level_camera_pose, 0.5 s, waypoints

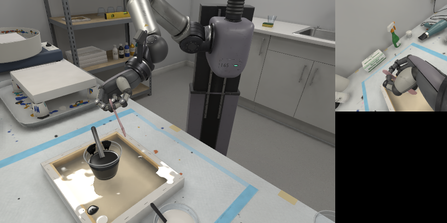R -112 258 418, 7 39 -92, -95 32 6, 0, tips 15 29 90, 17 39 91, 6 38 54, -9 36 48. Camera 505, 2 52 85, 100 -3 0
R472565354507539408405532506000t500500500i500500500m500500500r500500500

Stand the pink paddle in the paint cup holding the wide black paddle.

R469566349514543411402516492000t500503499i500497498r500499501
